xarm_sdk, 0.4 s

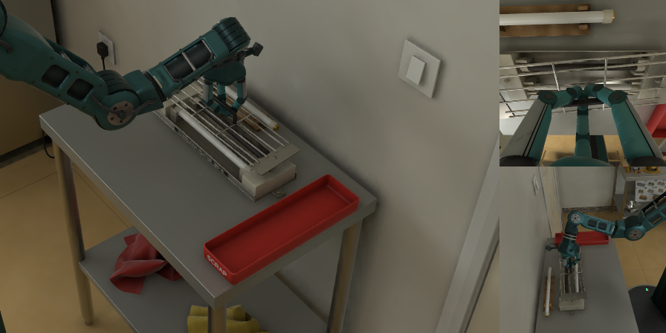R 574 -143 105, 0 0 -100, -74 -68 0, 0, tips 0 -10 153, 10 6 153, -2 1 147. Base. Camera -585 -931 1228, 63 38 -68, 55 -83 4
arm.set_servo_cartesian([574.0, -142.6, 105.1, -179.9, 0.0, -47.4])
arm.set_gripper_position(0)
arm.move_thumb(0.0, -9.5, 152.7)
arm.move_index(10.0, 5.8, 153.1)
arm.move_middle(-2.5, 1.4, 147.0)
base.move(0.0, 0.0, 0.0)

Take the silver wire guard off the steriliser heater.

arm.set_servo_cartesian([574.3, -141.4, 109.9, -179.8, 0.0, -47.2])
arm.set_gripper_position(1)
arm.move_thumb(0.0, -5.3, 147.1)
arm.move_index(4.2, 2.9, 150.0)
arm.move_middle(8.3, -4.9, 138.5)
